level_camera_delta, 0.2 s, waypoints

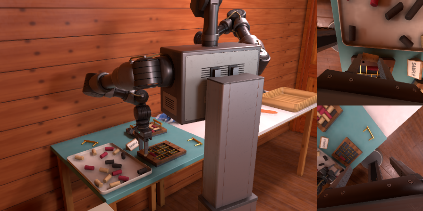R 220 414 1464, 0 100 0, 99 0 17, 110. L -90 679 1305, 0 100 -1, -51 0 86, 47. Base. Camera 766, 0 32 95, 100 1 0

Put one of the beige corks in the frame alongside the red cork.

R500501500500499500500 L540501547500497500490 B500500500
